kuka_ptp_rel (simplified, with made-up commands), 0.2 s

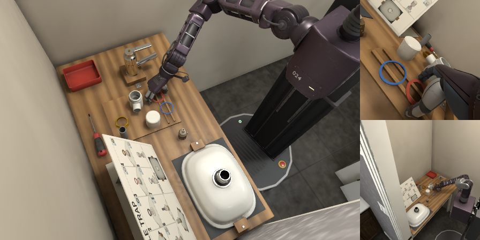R joints 18 76 -49 99 40 -30 45, 441 -389 22, 3 0 -100, 100 -4 3, 70, tips 13 -2 104, 20 81 106, 5 81 105, -8 34 55, -18 33 50. Torso joints 699. Camera 791 102 1021, -32 -31 -90, -77 63 6

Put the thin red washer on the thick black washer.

GRIP(61.3)
SET_thumb({thumb_x 0.0, thumb_y 7.1, thumb_z 0.0})
SET_index({index_x 0.0, index_y -5.4, index_z -0.2})
SET_middle({middle_x 0.4, middle_y -6.1, middle_z -0.4})
